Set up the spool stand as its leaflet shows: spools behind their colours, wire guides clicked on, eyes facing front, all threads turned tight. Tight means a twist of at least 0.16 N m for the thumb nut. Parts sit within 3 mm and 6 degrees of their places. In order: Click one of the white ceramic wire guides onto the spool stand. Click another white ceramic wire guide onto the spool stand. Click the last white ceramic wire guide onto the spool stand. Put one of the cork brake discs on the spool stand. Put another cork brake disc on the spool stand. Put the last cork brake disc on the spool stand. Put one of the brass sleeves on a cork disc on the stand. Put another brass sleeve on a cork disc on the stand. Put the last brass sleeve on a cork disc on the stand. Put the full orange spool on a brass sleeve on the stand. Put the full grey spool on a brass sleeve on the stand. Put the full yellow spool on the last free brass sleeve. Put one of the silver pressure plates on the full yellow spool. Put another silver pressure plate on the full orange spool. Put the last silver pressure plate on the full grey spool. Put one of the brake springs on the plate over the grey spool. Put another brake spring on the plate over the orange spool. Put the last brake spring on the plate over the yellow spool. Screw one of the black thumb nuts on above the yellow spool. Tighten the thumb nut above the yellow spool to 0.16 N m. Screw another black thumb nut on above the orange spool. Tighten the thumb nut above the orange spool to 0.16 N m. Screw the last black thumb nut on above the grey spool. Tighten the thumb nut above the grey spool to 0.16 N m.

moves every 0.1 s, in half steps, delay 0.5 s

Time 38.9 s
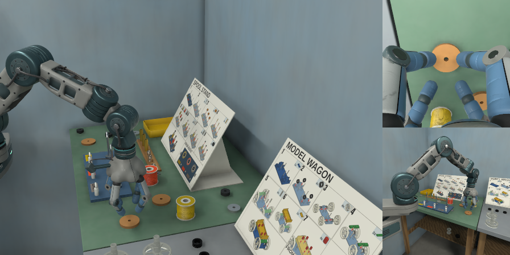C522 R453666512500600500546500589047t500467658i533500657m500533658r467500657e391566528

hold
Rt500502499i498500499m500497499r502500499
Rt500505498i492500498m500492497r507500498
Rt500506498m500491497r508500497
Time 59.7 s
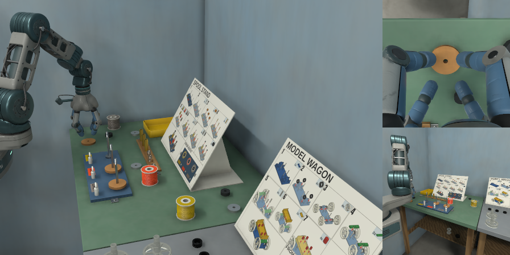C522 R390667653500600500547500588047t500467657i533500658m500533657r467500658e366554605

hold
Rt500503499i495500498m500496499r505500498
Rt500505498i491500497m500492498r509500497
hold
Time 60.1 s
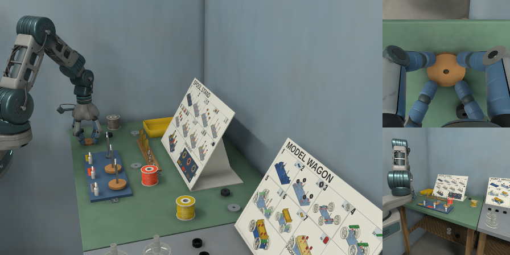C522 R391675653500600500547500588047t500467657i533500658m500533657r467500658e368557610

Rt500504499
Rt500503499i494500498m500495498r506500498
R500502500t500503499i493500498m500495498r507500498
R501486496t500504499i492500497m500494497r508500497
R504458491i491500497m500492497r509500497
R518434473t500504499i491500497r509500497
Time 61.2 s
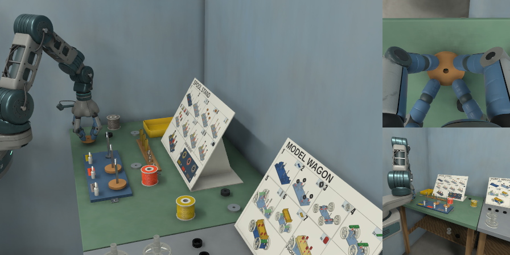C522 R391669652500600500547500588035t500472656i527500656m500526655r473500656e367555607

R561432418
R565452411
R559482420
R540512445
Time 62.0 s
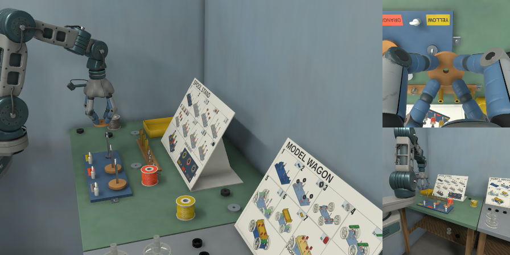C522 R415640619500600500547500588035t500473656i527500656m500526655r473500656e365547575

hold
R500502502
R500506502
R502510501
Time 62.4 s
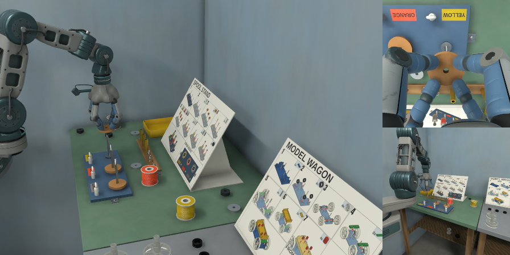C522 R419643613500600500547500588035t500473656i527500656m500526655r473500656e368548573

R500512502
R500512500
R500512500502498500500
R500512500
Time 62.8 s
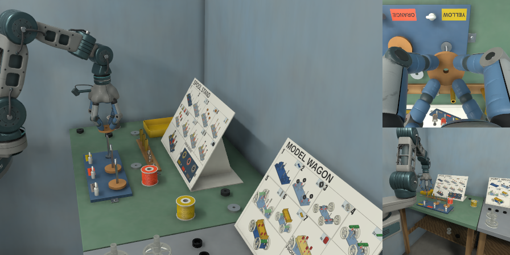C522 R419643614500600500547500588035t500473656i527500656m500526655r473500656e368548573

R500510500
R500510500
R500512500
R500512500
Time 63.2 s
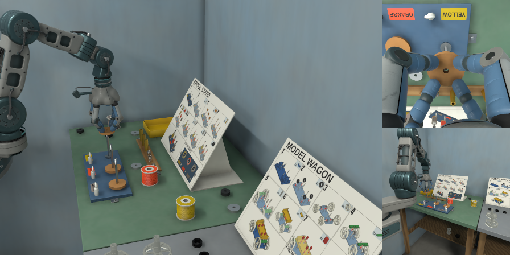C522 R419646614500600500547500588035t500473656i527500656m500526655r473500656e369548574

R500512500
R500512500
R500512500
R500510500
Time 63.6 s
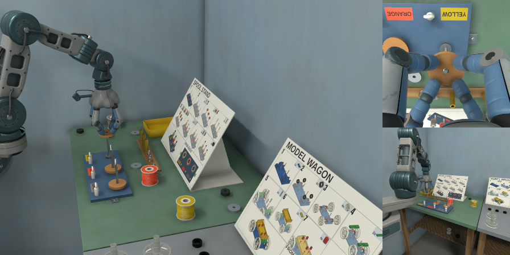C522 R419648614500600501546499589035t500473656i527500656m500526655r473500656e370548574

hold
R500500500
hold
hold
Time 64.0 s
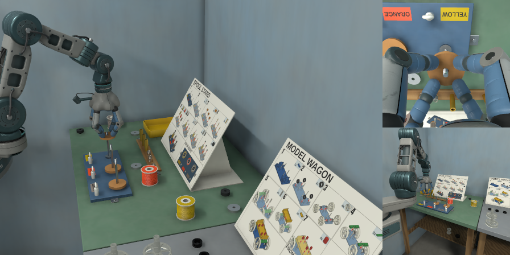C522 R419651614500600501546499589035t500472656i527500656m500526655r473500656e371549575

hold
hold
hold
hold
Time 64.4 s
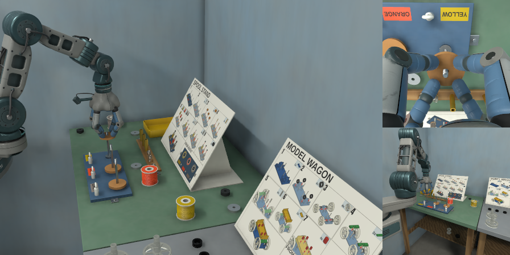C522 R419651614500600501546499589035t500472656i527500656m500526655r473500656e371549575

R502502500
hold
R500502502
R498502500
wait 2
R500504498
hold
R502502500
hold
R500504500
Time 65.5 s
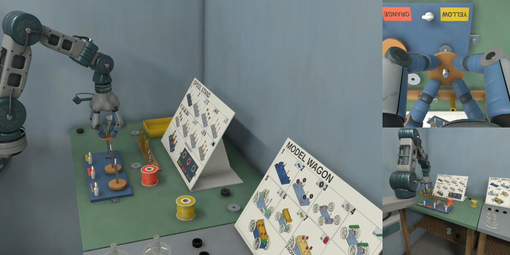C522 R419651614500600501546499589035t500472656i527500656m500526655r473500656e371549575

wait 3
R500506500
R500508500
hold
hold
R500530500
R500556500
R500586500
R507506503500500500500
R509506504
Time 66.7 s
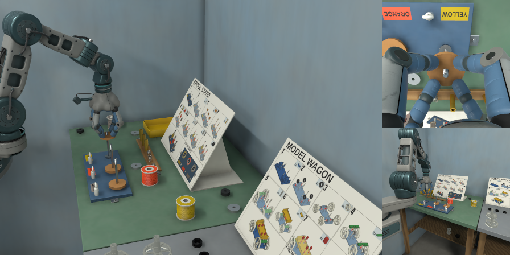C522 R419651614500600501546499589035t500472656i527500656m500526655r473500656e371549575

hold
R507506504502500500500
hold
hold
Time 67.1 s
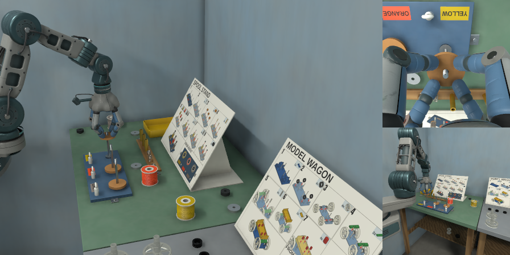C522 R419651614501600501546499589035t500472655i527500654m500526654r473500655e371549576

R505506503
R504504501
R504504501500500498500
hold
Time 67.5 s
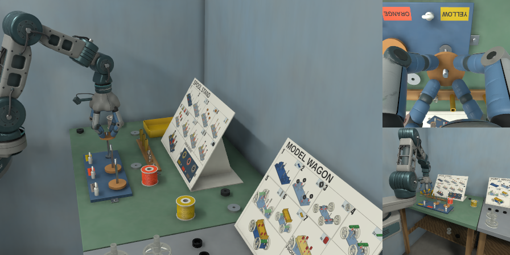C522 R420651614500600501546499589035t500472656i527500655m500525655r473500655e371549576

hold
R502500500
R502498500500502500500
R502496500
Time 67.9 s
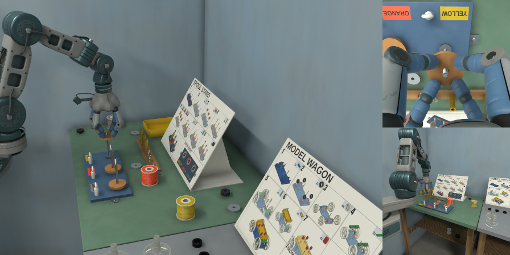C522 R420651614501600501546499589035t500472656i527500655m500525655r473500655e371549575

hold
hold
hold
hold
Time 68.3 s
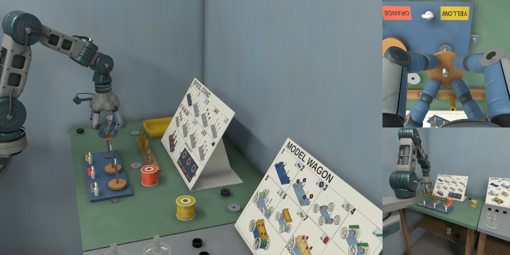C522 R420651614501600500546499589035t500472656i527500655m500525655r474500655e371549575

R500500500
R500502500
R500506500
R500510500
R500510500
R500500500
hold
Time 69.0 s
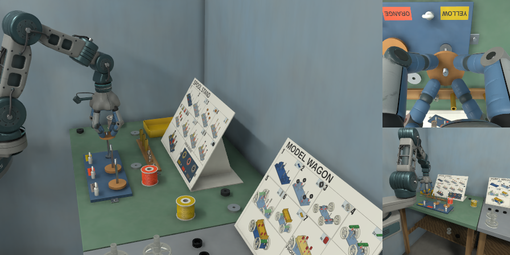C522 R420650614501600500547499588035t500472656i527500656m500525655r474500655e370549575

hold
hold
hold
hold
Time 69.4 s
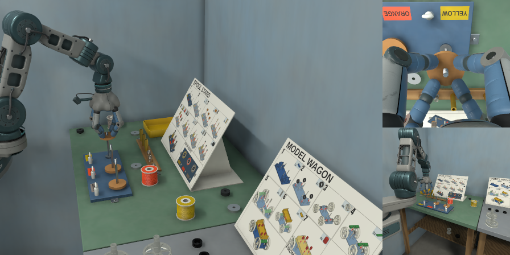C522 R420651614501600500547499588035t500472656i527500656m500525655r474500655e371549575

R498500499
R498498499
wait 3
R500504500
R500508500
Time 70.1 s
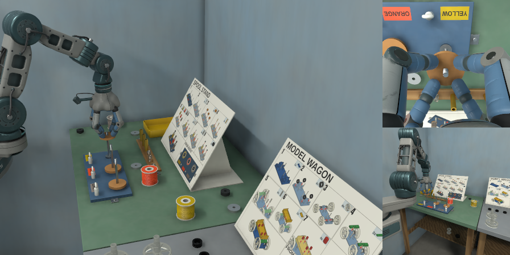C522 R420651614501600500547499588035t500472656i527500656m500525655r474500655e370549575

R500510500
hold
hold
hold
R500522500
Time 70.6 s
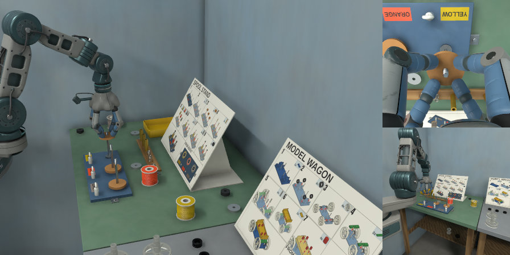C522 R419651614501600500547499588035t500472656i527500656m500525655r474500655e370549575

R500548500
R500566500
R500568500
R500558500500500500500
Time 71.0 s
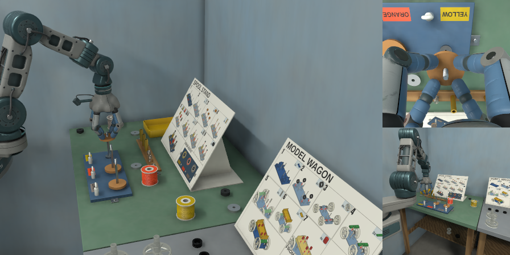C522 R419652614501600500547499588035t500472656i527500656m500525655r474500655e371549576

R500544498
R500524498
hold
hold
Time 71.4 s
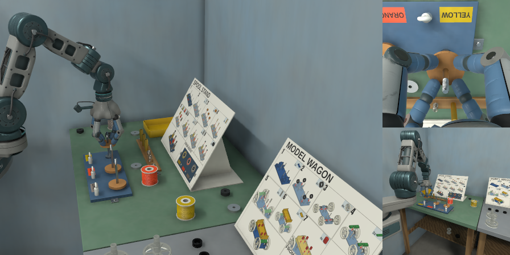C522 R419661614500600500547500588035t500472656i527500656m500525655r474500655e375551578

hold
hold
Rt500503499i494500498m500497499r506500498
Rt500500501i500500501m500502501r500500501
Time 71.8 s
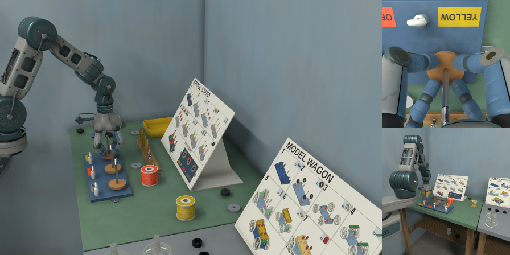C522 R420670614500600500547500588035t500472656i527500656m500525655r474500655e379554582

Rt500497501i504500502m500506502r495500502
R500494500i505500502m500506503
R500468500t500496501m500505502
R500434502t500499501m500502501
R500400500
R500382502
R506392509
R516420523499498502500
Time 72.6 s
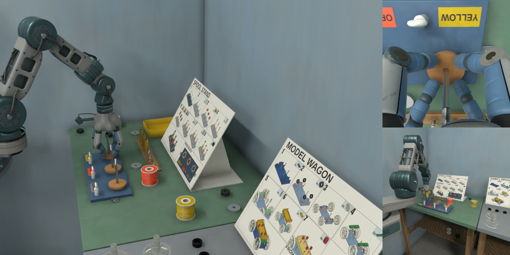C522 R419670614500600500547500588041t500470657i530500657m500530657r471500657e379554582

R538464555499496502500
R557498585500494502500
R570522605500492500500
R575530610500492498500
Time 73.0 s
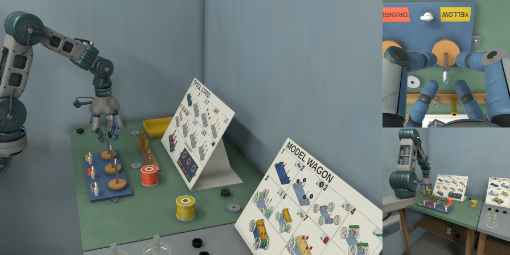C522 R420651614501600501547499588044t500468658i532500658m500531658r469500657e370549575

R573534610500492498500
R570540605502494500500
R554546580501496498500
R534546549
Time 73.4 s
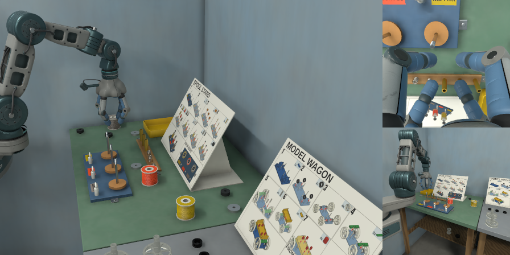C522 R427641624500600500545500589044t500469658i532500658m500531658r469500657e374551582

R516530523501498498500
hold
hold
hold
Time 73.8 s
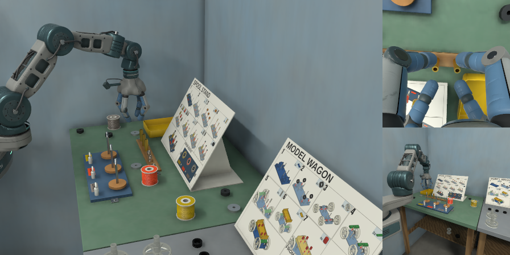C522 R442648647499600500540501592044t500469658i532500658m500531658r469500657e388565603

R500522500t500506500i494500500m500494500r505500500
R500544500
R498562500r505500500
R498566500t500504498i495500498m500495498r504500498
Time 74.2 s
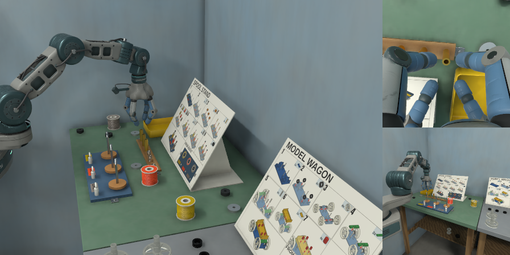C522 R446654653499600500539500592044t500469658i532500658m500531658r469500657e392572609

R500558500t500501500i499500500m500499500r501500500
R500544500
R500524498t500499501
hold
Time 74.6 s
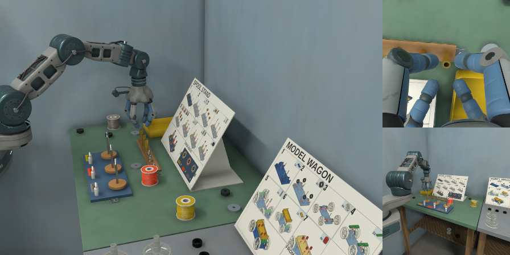C522 R446659653500600500539500592036t500473658i528500658m500527658r472500657e393573609

hold
hold
Rt500507500i494500500m500494500r505500500
Rt500513500i487500500m500488500r512500500
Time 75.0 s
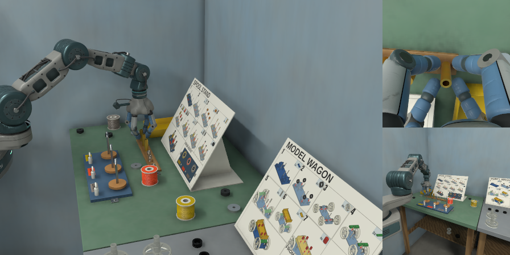C522 R446671653500600500539500592031t500475658i525500657m500525657r475500657e395578611

Ri487500500m500488500r512500500
Ri494500499m500494499r505500500
Rt500501499m500499499r505500500
Rt500506496i493500496m500492495r507500496
Rt500510494i486500493m500485492r513500493
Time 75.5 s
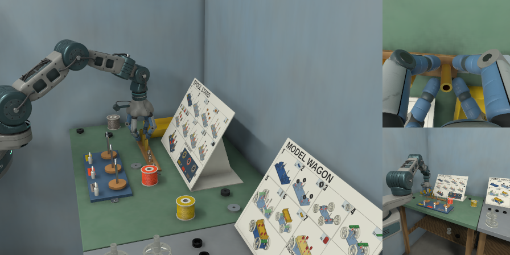C522 R446672653500600500539500592029t500476658i525500658m500524658r475500657e395578611

Rt500513493i481500490m500480489r517500490
R500494500
R500470500
R497442497
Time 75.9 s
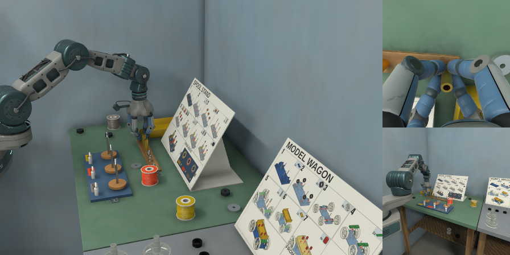C522 R446672653500600500539500592012t500486658i516500658m500517658r484500658e395578611

R484424477500502500500
R468420452500504500500
R451428425502506500500
R438438410502506500500
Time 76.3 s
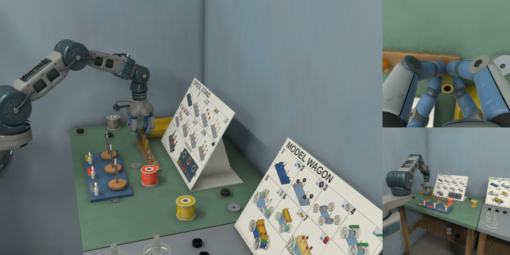C522 R446671653500600500539500592009t500488657i514500657m500515657r486500657e395578611

R433444401500506502500
R433448401500506502500e438444404
R434452403500506502500
R437460408
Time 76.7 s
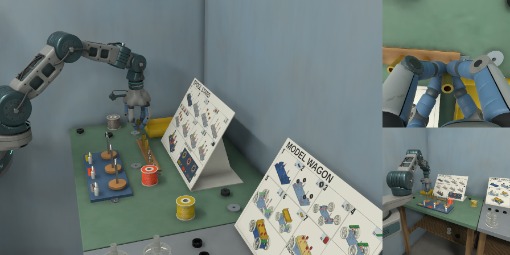C522 R443657649500600500540499592009t500488657i514500657m500515657r486500657e390568605

R451484433499504502500
R470508460
R487514480
hold
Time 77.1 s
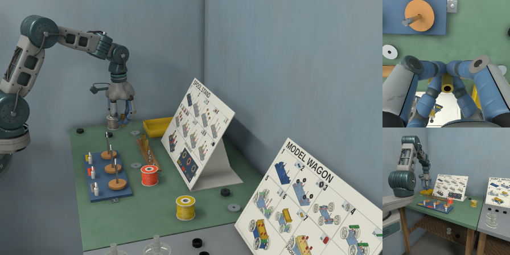C522 R430645629502600502544497590009t500488657i514500657m500515657r486500657e377553585

Ri483501490r517501490
hold
hold
R500504498500500502500
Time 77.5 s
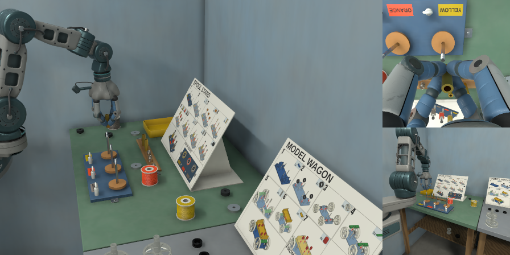C522 R420641614502600502547497588009t500488657i514500657m500515657r486500657e367547572

R500508498
R501512498
R500512498502500500500t500511495i483501490r517501490
R500512498
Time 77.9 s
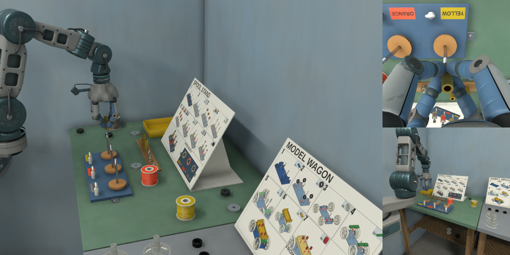C522 R419642614501600502547498588009t500488657i514500657m500515657r486500657e367547572

R500510500
R500512500
R500512500
R500510500
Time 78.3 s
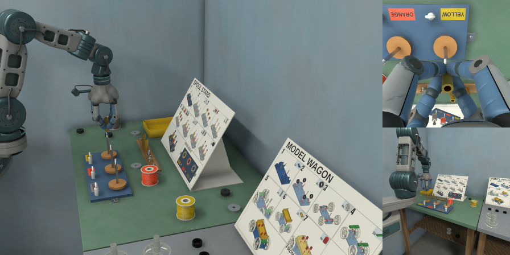C522 R419644613500600502547498588009t500488657i514500657m500515657r486500657e368547572

R500510500i483501490m501481489r517501490
R500512500i483501490m501481489r517501490
R500512500i483501490m501481489r517501490
R500510500i483501490r517501490
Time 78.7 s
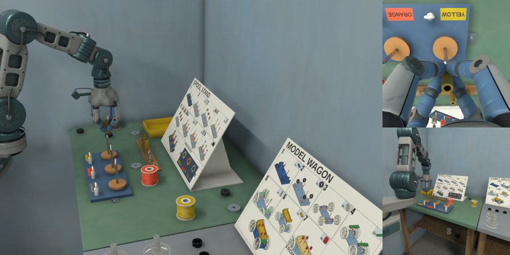C522 R419646613500600503547497588009t500488657i514500657m500515657r486500657e368548572

R500510500i483501490r517501490
R500510500i483501490m501481490r517501490
Ri483501490m501481490r517501490
R500500500i483501490m501481490r516501490
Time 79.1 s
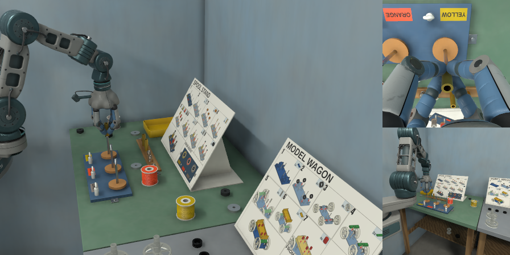C522 R419649613500600503547497588008t500488657i514500657m500515657r486500657e369548573

Ri483501490m501481490r516501490
Ri483501490m501481489r516501490
Ri483502491m501481490r516501491
Ri483502491m501481490r516502491
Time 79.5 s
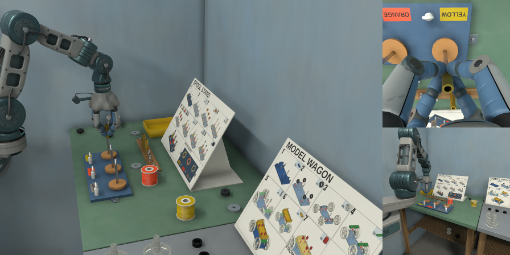C522 R419650613501600503547497588008t500488657i514500657m500515657r486500657e370548574

Ri483502491m501481490r516502491
R500500498i482502491m501481490r516502491
Ri482502491m501481490r516502491
R500498498i482502490m501481489r516502491
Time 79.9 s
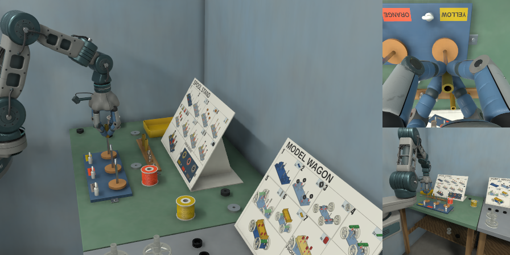C522 R419650613500600503547497588008t500488657i514500657m500515657r486500656e370548574

Ri482502490m501481489r516502491
Ri482502490m501481489r516502491
Ri482502490m501481489r516502491
Ri482502489m501481489r516502491
Ri482502489m501481489r516502491
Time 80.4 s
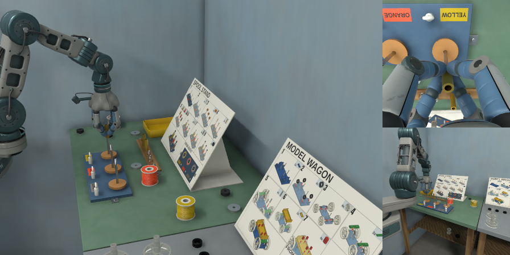C522 R419650613500600503547497588008t500487657i514500657m500515657r486500656e370548573

R500504498i482502489m502481489r516502491
R500510498i482502490m502481489r516502491
Ri483502490m502481489r516502491
R500506500i483502490m502481489r516502491
Ri482502490m502481489r516502491
